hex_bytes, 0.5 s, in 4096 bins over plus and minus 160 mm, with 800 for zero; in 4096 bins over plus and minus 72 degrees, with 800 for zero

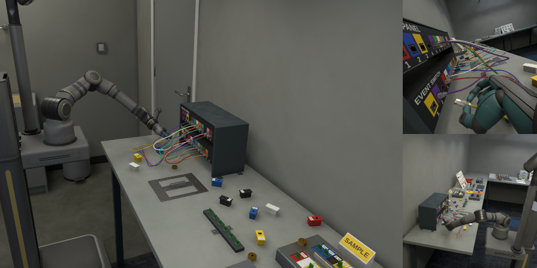R -124 633 1566, 86 51 6, 5 4 -100, 2, tips 14 28 90, 16 48 92, 6 37 53. Base. Camera 706, 2 36 93, 100 -5 0

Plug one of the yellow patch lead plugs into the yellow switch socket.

8A377A917802821801FFF800800800800800800800800800800800800
